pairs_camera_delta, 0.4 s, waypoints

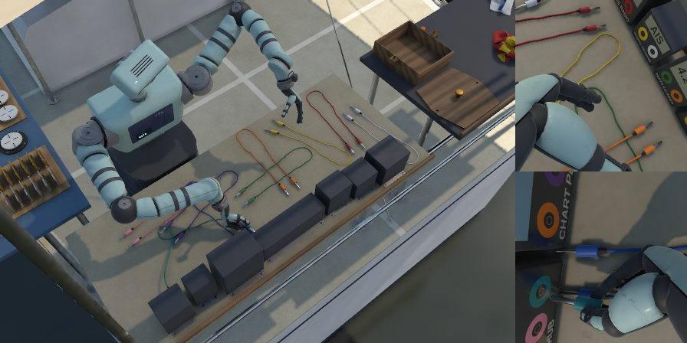R -42 194 1763, 94 32 16, -34 72 60, 2, tips 13 30 104, 13 51 104, 6 38 53. L 127 -199 1799, -17 99 -3, -67 -14 -73, 81, tips 13 10 103, 18 -89 104, 3 -90 105. Base. Camera 1628, -3 -54 -84

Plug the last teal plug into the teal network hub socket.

R: position x=+5 y=+10 z=-7 grip=-2 thumb thumb_x=+1 thumb_y=+9 thumb_z=-3 index index_x=+1 index_y=-8 index_z=-3 middle middle_x=+0 middle_y=+0 middle_z=+0 | L: position x=+0 y=+0 z=+0 rotation rx=+0.0 ry=+0.1 rz=+0.0 | base forward=+0 left=+0 turn_left=+0.0
